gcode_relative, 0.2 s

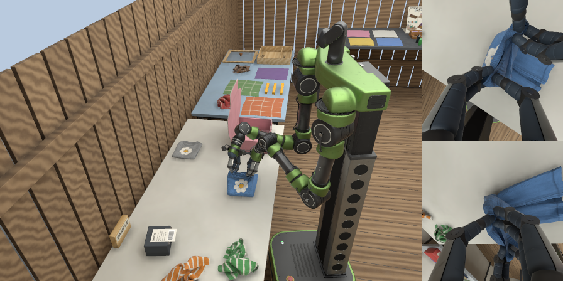R 464 -101 132, 13 31 -94, -54 -77 -33, 0, tips 0 -5 142, 12 9 145, -12 7 144. L 378 -78 131, 36 24 -90, 17 -97 -19, 0, tips 0 7 143, 12 -7 145, -12 -9 145. Base. Camera 502 1297 1299, 4 -82 -56, -100 0 -7

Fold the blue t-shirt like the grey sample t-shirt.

T1 G91 G1 X-4.2 Y-18.1 Z-14.1 A2.0 B-0.7 C0.0 S0.0
T2 G91 G1 X-4.6 Y-20.2 Z-13.2 A2.2 B-0.1 C0.4 S0.0
